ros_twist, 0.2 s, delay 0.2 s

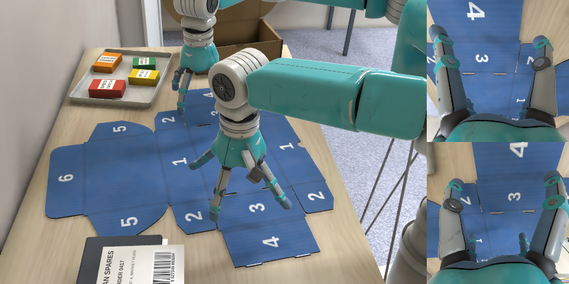R 532 -264 62, -2 1 -100, -67 74 2, 126, tips 0 -72 123, 85 0 116, 0 72 123, -72 0 123. L 531 30 56, -3 -2 -100, 71 70 -3, 126, tips 0 74 123, 90 0 114, 0 -90 113, -90 0 114. Base. Camera 698 552 573, -18 -77 -61, -97 23 0

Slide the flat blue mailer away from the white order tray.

right_twist: {linear: {x: 0.002, y: 0.000, z: 0.001}, angular: {x: 0.00, y: 0.00, z: 0.00}}
right_gripper: {position: 0.112}
right_thumb: {thumb_x: 0.000, thumb_y: 0.018, thumb_z: 0.007}
right_index: {index_x: -0.031, index_y: 0.000, index_z: 0.012}
right_middle: {middle_x: 0.000, middle_y: -0.027, middle_z: 0.006}
right_ring: {ring_x: 0.027, ring_y: 0.000, ring_z: 0.006}
left_twist: {linear: {x: 0.000, y: 0.000, z: 0.000}, angular: {x: 0.00, y: 0.00, z: 0.00}}
left_gripper: {position: 0.126}
left_thumb: {thumb_x: 0.000, thumb_y: -0.014, thumb_z: 0.001}
left_index: {index_x: -0.032, index_y: 0.000, index_z: 0.029}
left_middle: {middle_x: 0.000, middle_y: 0.026, middle_z: 0.028}
left_ring: {ring_x: 0.032, ring_y: 0.000, ring_z: 0.029}
cmd_vel: {linear: {x: 0.000, y: 0.000}, angular: {z: 0.00}}
